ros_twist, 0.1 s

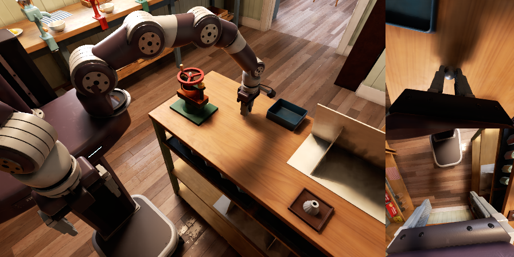R 287 -9 265, 0 0 -100, 0 100 0, 94. L 270 657 28, -1 1 -100, -4 -100 -1, 26. Base. Camera 579 22 693, -48 46 -75, 75 66 -7

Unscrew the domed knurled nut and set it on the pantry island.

right_twist: {linear: {x: 0.000, y: 0.000, z: 0.000}, angular: {x: 0.00, y: 0.00, z: 0.00}}
right_gripper: {position: 0.094}
left_twist: {linear: {x: 0.001, y: -0.005, z: -0.037}, angular: {x: 0.00, y: 0.00, z: 0.00}}
left_gripper: {position: 0.000}
cmd_vel: {linear: {x: 0.000, y: 0.000}, angular: {z: 0.00}}
